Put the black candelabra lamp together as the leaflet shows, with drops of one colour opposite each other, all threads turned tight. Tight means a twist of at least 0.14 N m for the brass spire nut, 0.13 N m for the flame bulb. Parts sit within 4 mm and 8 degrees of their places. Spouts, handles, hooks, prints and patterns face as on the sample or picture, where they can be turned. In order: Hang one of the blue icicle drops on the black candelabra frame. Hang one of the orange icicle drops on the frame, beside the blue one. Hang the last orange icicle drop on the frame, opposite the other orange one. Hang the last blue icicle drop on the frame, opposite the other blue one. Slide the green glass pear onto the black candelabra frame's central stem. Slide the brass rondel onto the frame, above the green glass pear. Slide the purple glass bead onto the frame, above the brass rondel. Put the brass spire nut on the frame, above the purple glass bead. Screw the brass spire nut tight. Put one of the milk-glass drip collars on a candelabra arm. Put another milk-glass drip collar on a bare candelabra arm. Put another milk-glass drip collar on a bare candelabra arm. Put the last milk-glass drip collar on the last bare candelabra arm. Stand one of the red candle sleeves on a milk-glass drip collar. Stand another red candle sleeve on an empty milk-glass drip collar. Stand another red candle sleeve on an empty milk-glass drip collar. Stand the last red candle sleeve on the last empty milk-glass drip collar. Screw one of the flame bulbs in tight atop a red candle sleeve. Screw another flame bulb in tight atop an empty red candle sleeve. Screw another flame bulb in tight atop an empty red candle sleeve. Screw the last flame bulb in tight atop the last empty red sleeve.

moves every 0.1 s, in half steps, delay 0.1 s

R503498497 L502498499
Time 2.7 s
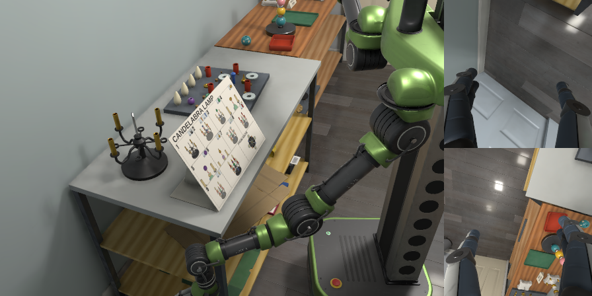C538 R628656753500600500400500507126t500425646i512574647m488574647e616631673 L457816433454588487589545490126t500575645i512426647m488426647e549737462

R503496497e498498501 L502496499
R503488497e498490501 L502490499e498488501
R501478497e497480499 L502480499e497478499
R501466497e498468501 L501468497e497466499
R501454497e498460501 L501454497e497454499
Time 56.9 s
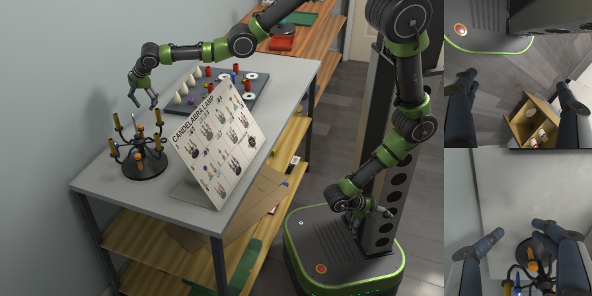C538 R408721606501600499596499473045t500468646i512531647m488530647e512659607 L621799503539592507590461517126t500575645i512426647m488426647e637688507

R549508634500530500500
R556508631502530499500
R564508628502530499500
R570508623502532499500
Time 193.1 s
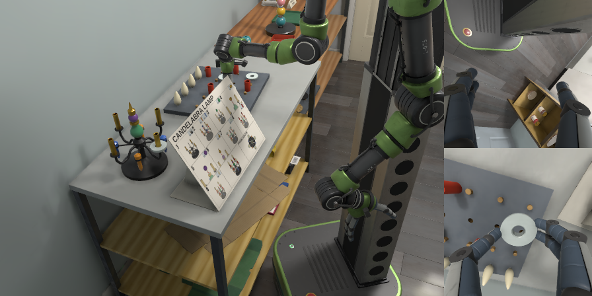C538 R492723635500600501502501400052t500465645i512534647m488534647e568653576 L604759469539592507590461517126t500575645i512426647m488426647e621648472

R397456405497460500500
R397456405497460500500
R397456405498460501500
R399456404498462501500
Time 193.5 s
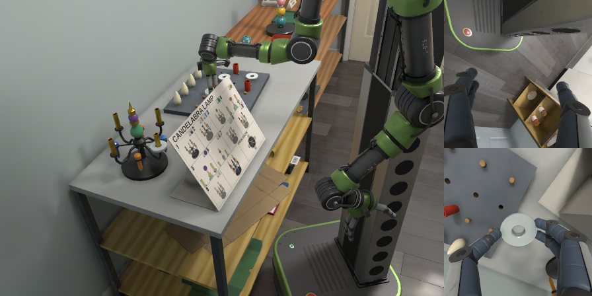C538 R477717621500600500522500402052t500465645i512534647m488534647e562653577 L604759469539592507590461517126t500575645i512426647m488426647e621648472

R397456405498462501500
R397456405500462500500
R399456404500462500500
R399456404498462501500
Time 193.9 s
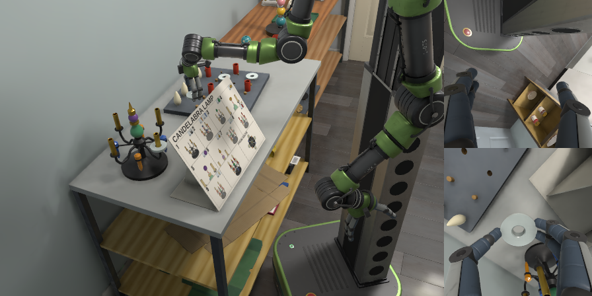C538 R457709603500600501545500411052t500465645i512534647m488534647e552652577 L604759469539592507590461517126t500575645i512426647m488426647e621648472

R399454404498460501500
R399454407498460501500
R399454407498462501500
R409464414498466501500
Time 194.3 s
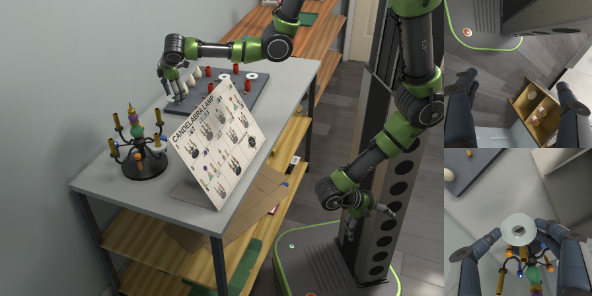C538 R440702587500600500564500423052t500465645i512534647m488534647e539648575 L604759469539592507590461517126t500575645i512426647m488426647e621648472

R425482427498470501500
R449496448500480500500
R473500473500488500500
R490500490
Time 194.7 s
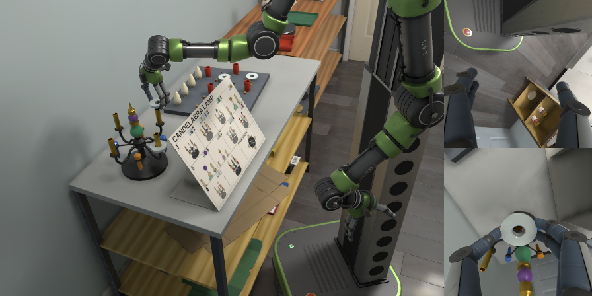C538 R428699576501600500576500434052t500465645i512534647m488534647e528643572 L604759469539592507590461517126t500575645i512426647m488426647e621648472

hold
hold
hold
R503506500498500501500
